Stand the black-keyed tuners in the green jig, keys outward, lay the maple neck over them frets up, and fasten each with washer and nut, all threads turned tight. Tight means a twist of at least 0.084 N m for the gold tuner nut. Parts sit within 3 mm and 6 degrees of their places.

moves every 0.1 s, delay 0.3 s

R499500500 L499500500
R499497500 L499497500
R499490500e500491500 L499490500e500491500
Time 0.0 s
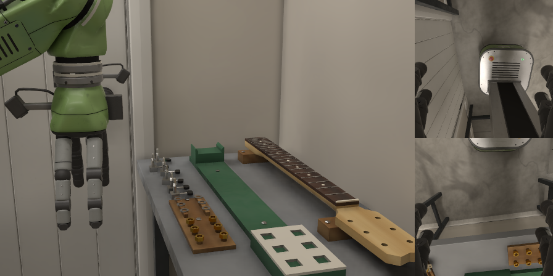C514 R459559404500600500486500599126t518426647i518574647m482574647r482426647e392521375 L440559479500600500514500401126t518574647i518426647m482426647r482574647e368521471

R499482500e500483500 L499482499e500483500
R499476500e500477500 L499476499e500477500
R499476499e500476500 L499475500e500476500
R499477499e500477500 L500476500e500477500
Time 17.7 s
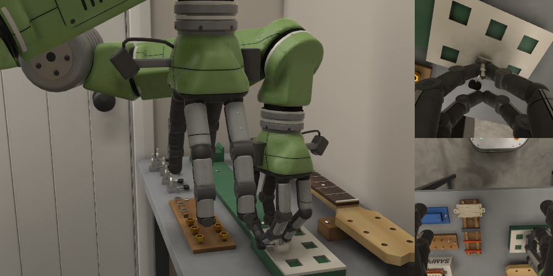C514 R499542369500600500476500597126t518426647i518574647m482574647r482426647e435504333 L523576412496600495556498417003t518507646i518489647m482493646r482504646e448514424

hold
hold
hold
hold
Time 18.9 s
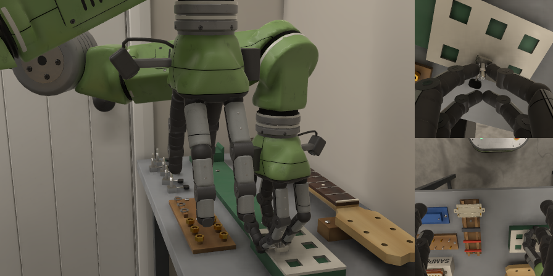C514 R499542369500600500476500597126t518426647i518574647m482574647r482426647e435504333 L522577412498600498556500417006t518509647i518487647m482492646r482506647e447515423

Li500498500m500495501
Li500501500r500504500
Lm500498500r500502500
hold
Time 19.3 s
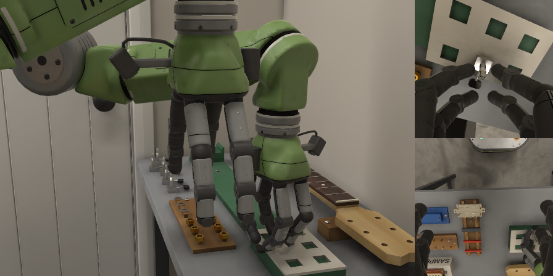C514 R499542369500600500476500597126t518426647i518574647m482574647r482426647e435504333 L522577412498600498556500417019t518516647i518482647m482485646r482514646e447515423

Lm500499500
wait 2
L499488500
L497477503500497500500
L490472517500484500500
L482473532501470501500
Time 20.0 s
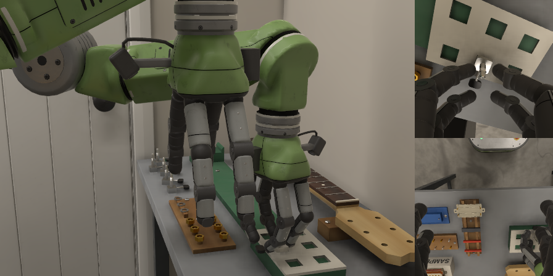C514 R499542369500600500476500597126t518426647i518574647m482574647r482426647e435504333 L522577412498600498556500417018t518517647i518483647m482483646r482517646e447515423

L477482544501460501500
L475494550501455501500
L475500554501453501500
L475501556501452501500
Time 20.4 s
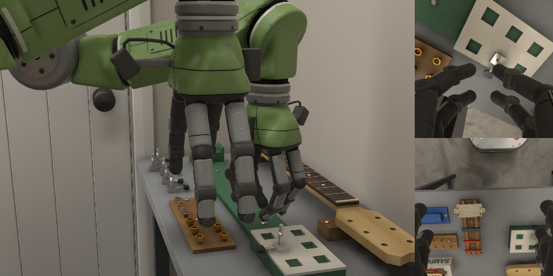C514 R499542369500600500476500597126t518426647i518574647m482574647r482426647e435504333 L518566419499600498574500432018t518517647i518483647m482483646r482517646e443513425

L475501556501451501500
L475500556501452501500
L474500559502452501500
L473501561502451501500
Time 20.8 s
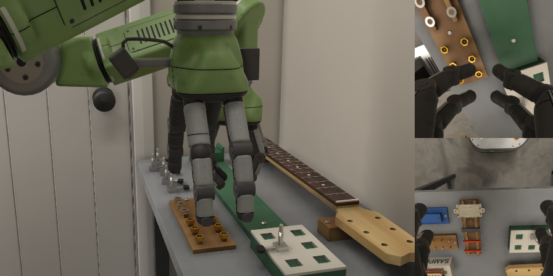C514 R499542370500600500476500597126t518426647i518574647m482574647r482426647e436504333 L508564442500600498600500496018t518517647i518483647m482483646r482517646e433517431

L472501561501452501500
L472502561501453501500
L475507556501457501500
L478513547501464500500
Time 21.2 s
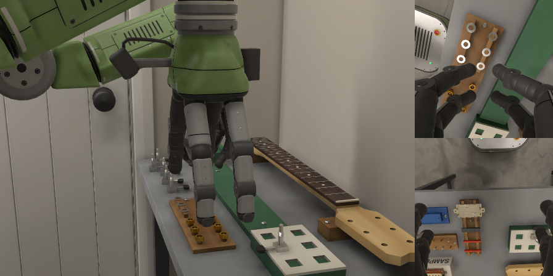C514 R499542369500600500476500597126t518426647i518574647m482574647r482426647e436504333 L497565467500600499577501564018t518517647i518483647m482483646r482517646e428519436

L485517529501478500500
L493516512501491500500
L497510502501497500500
hold
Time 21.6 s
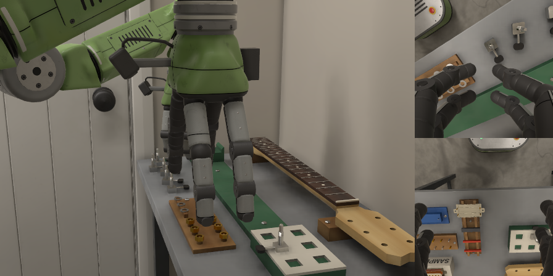C514 R499542370500600500476500597126t518426647i518574647m482574647r482426647e436504333 L486568491500600499524501597018t518517647i518483647m482483646r482517646e428521443

hold
hold
hold
hold
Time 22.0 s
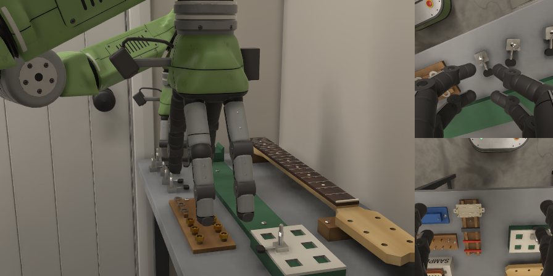C514 R499542370500600500476500597126t518426647i518574647m482574647r482426647e436504333 L484572495501600499515501599018t518517647i518483647m482483646r482517646e428523444

L500507497501504500500
L501515495501508501500
L500519496500506500500
L499520498
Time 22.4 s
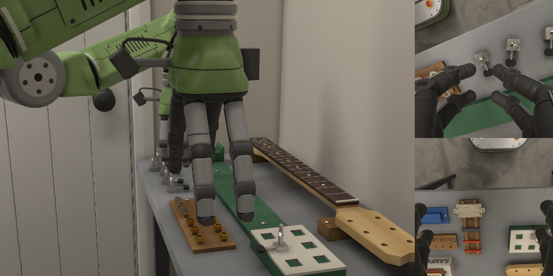C514 R499542370500600500476500597126t518426647i518574647m482574647r482426647e436504333 L484573495501600500516500599018t518517647i518483647m482483646r482517646e428523444

L499515499
L500509499
L499504499
hold
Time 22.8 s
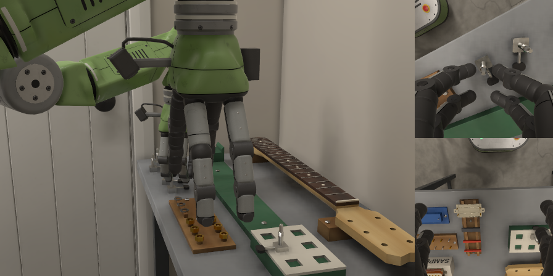C514 R499542370500600500476500597126t518426647i518574647m482574647r482426647e436504333 L485582493500600500523500597018t518517647i518483647m482483646r482517646e427526443

L499499499
hold
hold
hold
hold
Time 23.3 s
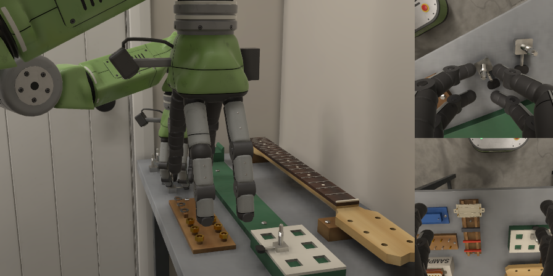C514 R499542370500600500476500597126t518426647i518574647m482574647r482426647e436504333 L485583493500600500523500597018t518517647i518483647m482483646r482517646e427526443

L499499499
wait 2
Lt500497500i500503500m500502500r500498500
Lt500494500i500505500m500505500r500495500
Li500505500
Lt500494500i500505500m500505500r500495500
Lt500495500i500505500m500505500r500495500
Lt500494500i500505500m500505500r500495500
Lt500500499i500500499m500505500r500495500
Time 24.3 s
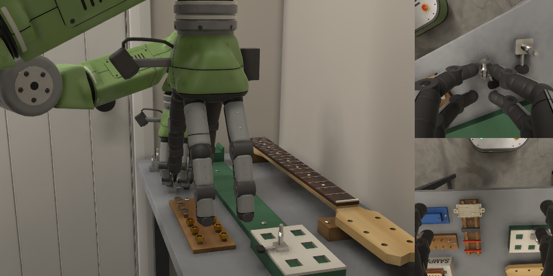C514 R499542370500600500476500597126t518426647i518574647m482574647r482426647e436504333 L485583493500600500523500597010t518512647i518487647m482486646r482513647e427526443

Li500500499m500505500r500495500
Lt500495498i500505498m500502499r500498499
Lt500491498i500511497m500506497r500494497
Lt500488496i500515494m500511494r500489494
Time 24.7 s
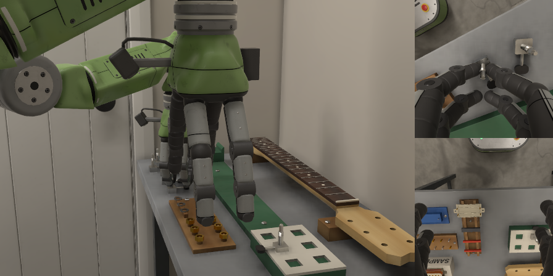C514 R499542370500600500476500597126t518426647i518574647m482574647r482426647e436504333 L485583493500600500523500597005t518509648i518488648m482492647r482508647e427526443

Lt500489495i500517493m500512494r500488494
hold
hold
L500488499i500516493
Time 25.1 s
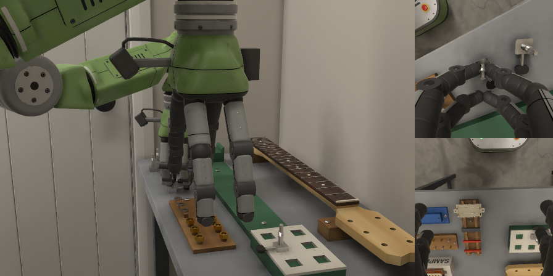C514 R499542370500600500476500597126t518426647i518574647m482574647r482426647e436504333 L485583493500600500523500597003t518508647i518489647m482494646r482506646e427526443

L501476497t500493497i500512495m500507497r500493497
L506464490501501500500t500495498i500508497m500503498r500497498
L512459480i500510496m500504498r500496498
L523470465502500499500t500493497i500511495m500506497r500494497
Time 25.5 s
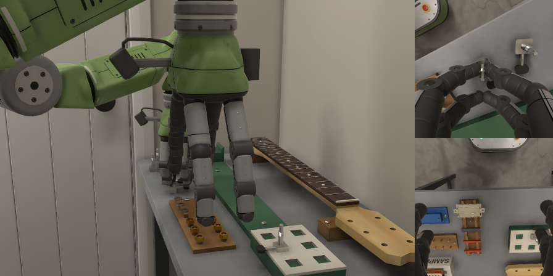C514 R499542370500600500476500597126t518426647i518574647m482574647r482426647e436504333 L485581493500600500523500597002t518507647i518489647m482494646r482506646e427526443

L532486453503500498500t500492497i500512495m500507497r500493497
L535495448503500498500t500491496i500514494m500509496r500491496
L536499448503500498500t500490496i500515494m500510496r500490496
L536499448503500497500t500489495i500516493m500511495r500489495
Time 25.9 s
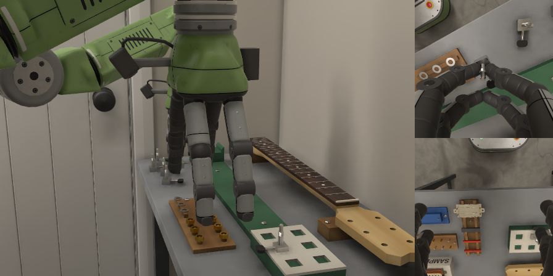C514 R499542370500600500476500597126t518426647i518574647m482574647r482426647e436504333 L491567485501600502524497597003t518508647i518489647m482494645r482506646e428522441

L536499448503500497500
L535499448503500497500
L536499447502500497500
L536499448502500497500
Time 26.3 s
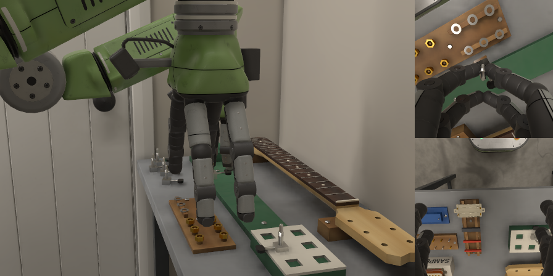C514 R499542369500600500476500597126t518426647i518574647m482574647r482426647e436504333 L507566462504600508523491597002t518508647i518489647m482494645r482506645e433523435

L536500448503500497500
L534501450503500498500
L532502453502501498500
L526508462502501497500
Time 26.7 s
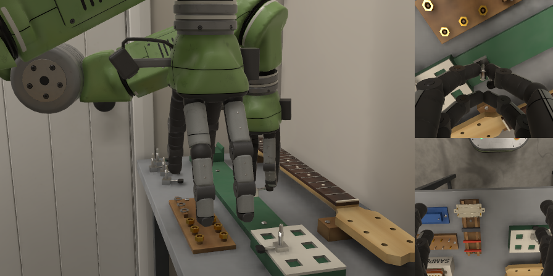C514 R499542369500600500476500597126t518426647i518574647m482574647r482426647e436504333 L523566440507599513523486596002t518507647i518489647m482494645r482506645e444522429

L518514473
L509515486
L503512495
L500507500
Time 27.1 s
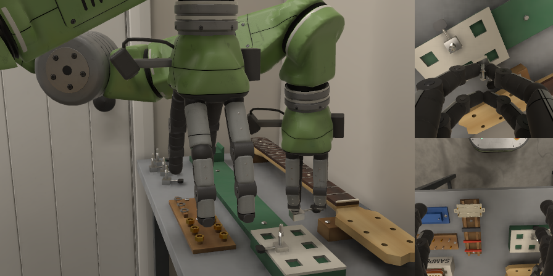C514 R499542369500600500476500597126t518426647i518574647m482574647r482426647e435504333 L537568420509598518523480595002t518507647i518489647m482494645r482506645e456518420

L499502501500500499500t500492496i500512495m500507497r500493497
Lt500495498i500508497m500503499r500497499
hold
hold
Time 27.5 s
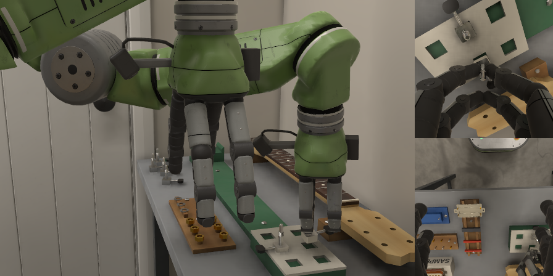C514 R499542369500600500476500597126t518426647i518574647m482574647r482426647e435504333 L540573416510598518523480595002t518507647i518489647m482494645r482506645e458517418

Lr500496498
L499499501
hold
hold
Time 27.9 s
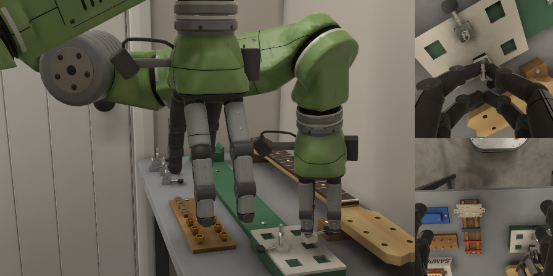C514 R499542369500600500476500597126t518426647i518574647m482574647r482426647e435504333 L540573416511598518523480595003t518508647i518489647m482493646r482506646e458518419

hold
L499502500500501498500
L499505500501501496500
L498504500
L498502500
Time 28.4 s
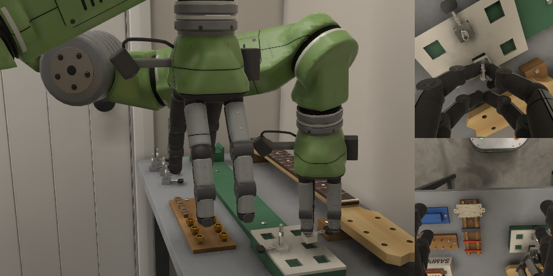C514 R499542369500600500476500597126t518426647i518574647m482574647r482426647e435504333 L540573416511598518523480595003t518508647i518489647m482493646r482506646e458518419

hold
L498500499
hold
L498499499
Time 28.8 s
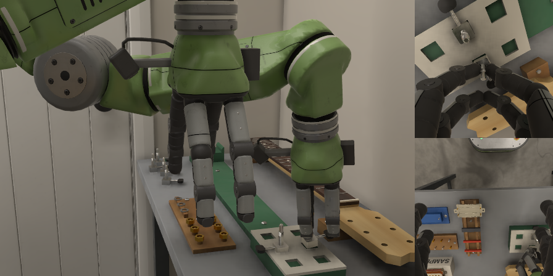C514 R499542369500600500476500597126t518426647i518574647m482574647r482426647e435504333 L540575416514597519523478595003t518508647i518489647m482493646r482506646e456519419

L499500501496500502500
L501501503491501505500
L502502505489501506500
L502502505490500506500
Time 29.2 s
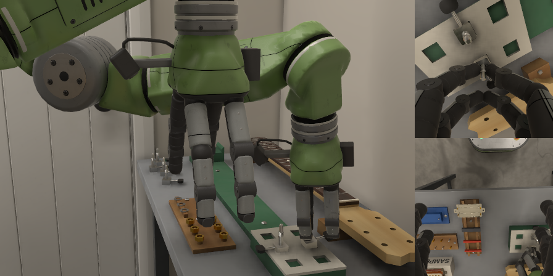C514 R499542369500600500476500597126t518426647i518574647m482574647r482426647e435504333 L540575416514597519523478595003t518508647i518489647m482493646r482506646e455520419

L501501504493499505500
L500501502496500502500
L499500501498500500500
hold
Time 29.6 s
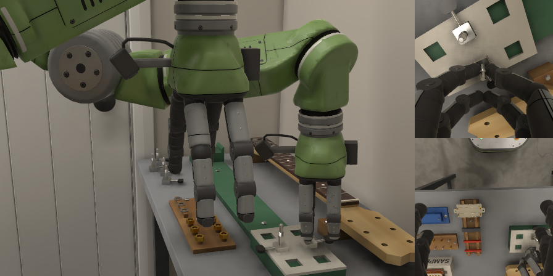C514 R499542369500600500476500597126t518426647i518574647m482574647r482426647e435504333 L541576417507600506525492597003t518508647i518489647m482493646r482506646e460517422

L499500500500500500500t500493497i500509497m500505498r500495498
Lt500494497m500504498r500496498
Lt500495498i500506498m500503499r500497499
Lt500499500i500502500m500501500r500499500
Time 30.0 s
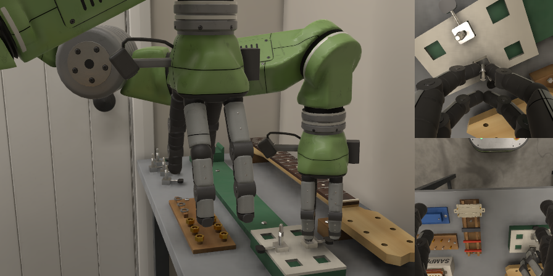C514 R499542369500600500476500597126t518426647i518574647m482574647r482426647e435504333 L541577417504600501525498597003t519508647i518489647m482493646r482506646e461516423

Lt500501500i500499500m500499500r500501500
Lt500501500i500499500m500499500r500501500
Lt500502500i500498500m500498500r500502500
Lt500503500i500498500m500497500r500503500
Lt500507500i500495500m500494500r500506500
Lt500507499i500495499m500493500r500508500
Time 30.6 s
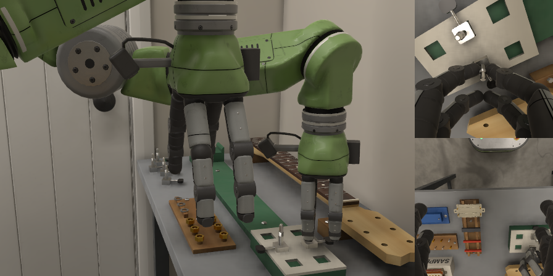C514 R499542369500600500476500597126t518426647i518574647m482574647r482426647e435504333 L541577417504600501525498597006t519510647i518487648m482492646r482508646e461516423

Li500497499m500494500
Lt500502499
Lm500498501
hold
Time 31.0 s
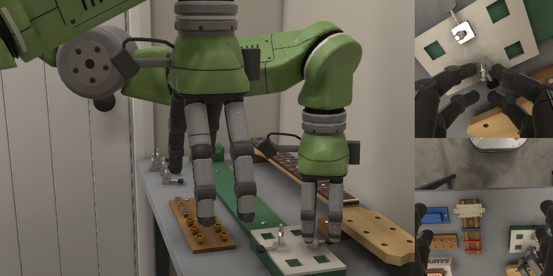C514 R499542369500600500476500597126t518426647i518574647m482574647r482426647e435504333 L541577417504600501525498597017t519516647i518483647m482486646r482514646e461516423

hold
L499488501
L497476504
L487472518500497500500
L476474535500493501500
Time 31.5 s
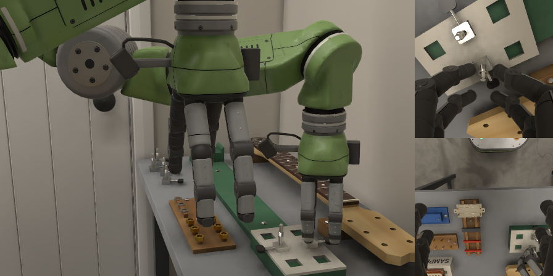C514 R499542369500600500476500597126t518426647i518574647m482574647r482426647e435504333 L541577417504600501525498597019t519517646i518483647m482483647r482516646e461516423

L468483547499491501500
L464493554499490501500
L463499556500489502500
L464500555500489502500
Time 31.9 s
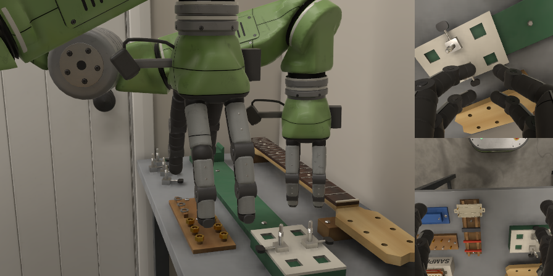C514 R499542369500600500476500597126t518426647i518574647m482574647r482426647e435504333 L534565428504600501518498598019t519517646i518483647m482483647r482516646e457517426

L464501555500489502500
L464501555500489502500
L463500555500489501500
L463500555501489501500e484499513
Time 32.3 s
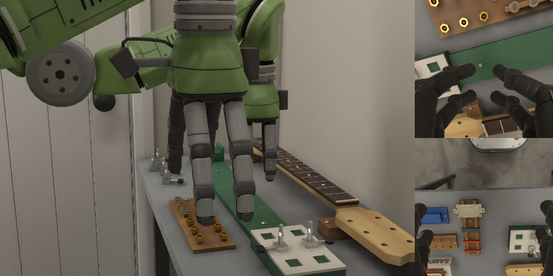C514 R499542370500600500476500597126t518426647i518574647m482574647r482426647e435504333 L519564452503600500502500600019t519517646i518483647m482483647r482516646e445521434

L463501555501489502500
L463501556500490502500
L463500555500490501500
L463501554501489501500
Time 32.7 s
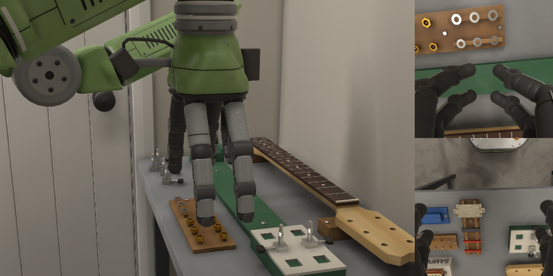C514 R499542369500600500476500597126t518426647i518574647m482574647r482426647e435503333 L503564476502600500485500599019t519517646i518483647m482483647r482516646e436522440

L467507548501490501500
L472513541501492501500
L483517525501495501500
L493516510
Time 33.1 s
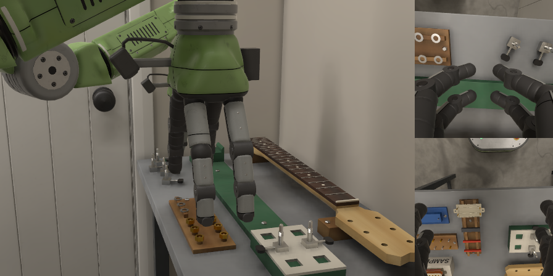C514 R499542370500600500476500597126t518426647i518574647m482574647r482426647e435503333 L487565499501600499470501595019t519517646i518483647m482483647r482516646e432521448

L497509502
hold
L499500498
hold
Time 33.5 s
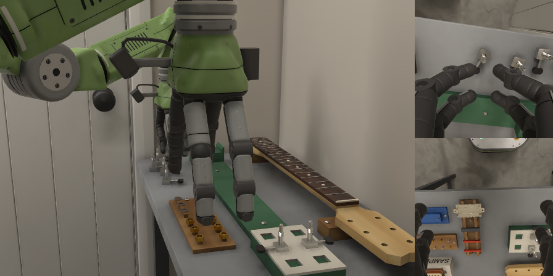C514 R499542370500600500476500597126t518426647i518574647m482574647r482426647e435503333 L481572509500600499464500593019t519517646i518483647m482483647r482516646e431522452

L499501499
L499507499
L500514499
L500519499
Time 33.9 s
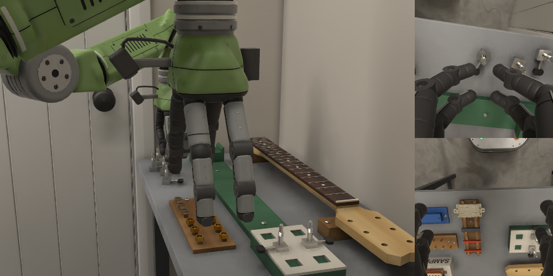C514 R499542370500600500476500597126t518426647i518574647m482574647r482426647e435503333 L481573509500600500464500593019t519517646i518483647m482483647r482516646e430523452

L499519499
L499514499
L499509499
L499504499
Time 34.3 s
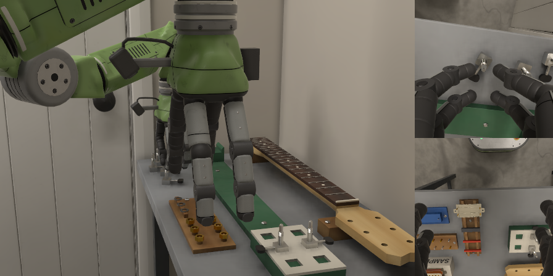C514 R499542370500600500476500597126t518426647i518574647m482574647r482426647e435503333 L481580509500600500464500593019t519517646i518483647m482483647r482516646e430524451

hold
hold
hold
hold
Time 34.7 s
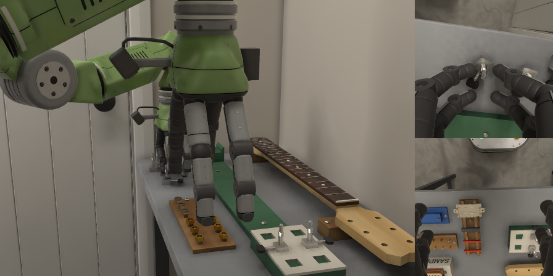C514 R499542370500600500476500597126t518426647i518574647m482574647r482426647e435503333 L481583509500600500464500593019t519517646i518483647m482483647r482516646e430525451

hold
L500499498
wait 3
Lt500496500i500505500m500506499r500496500
L499499499
Lt500496500i500505500m500506500
Lt500496500i500505500m500504500r500496500
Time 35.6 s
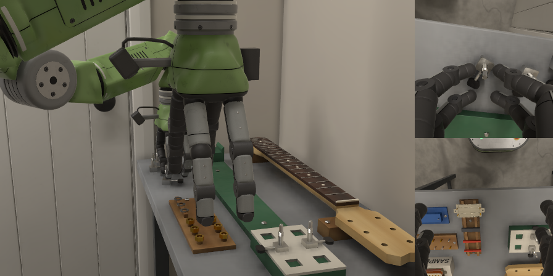C514 R499542370500600500476500597126t518426647i518574647m482574647r482426647e435503333 L481583508500600500464500593019t519517646i518483647m482484647r482516646e430526451

Lt500496500i500505500m500504500r500496500
Lt500496500i500505500m500505500r500496500
Lt500501500i500501499m500505500r500496500
Lt500501500i500500499r500496500
